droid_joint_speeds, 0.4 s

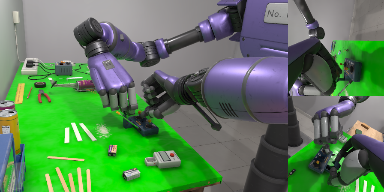R joints 57 32 -46 88 94 -101 -47, 657 -235 75, -26 -11 -96, -19 98 -6, 13, tips 31 54 196, 30 106 198, 11 79 109, -16 76 98, -40 73 89. L joints 87 22 -109 113 25 -12 6, 590 -198 84, 50 -50 -70, 49 83 -24, 0, tips 37 -76 141, 32 -74 215, 11 -76 130, -17 -70 116, -39 -67 104. Torso joints 412. Camera 935 550 443, -39 -86 -33, -92 38 10

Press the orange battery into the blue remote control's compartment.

[0.10, 0.01, -0.01, 0.01, 0.08, -0.04, 0.07, 0.91, -0.005, 0.001, 0.000, -0.003, 0.012, 0.000, 0.000, -0.007, 0.040, -0.002, -0.011, 0.035, 0.005, -0.009, 0.031, 0.02, 0.18, 0.18, 0.30, 0.08, -0.34, 0.19, 1.00, 0.000, 0.000, 0.000, -0.005, -0.024, 0.010, 0.000, 0.000, 0.000, 0.000, 0.000, 0.000, 0.000, 0.000, 0.000, 0.003]
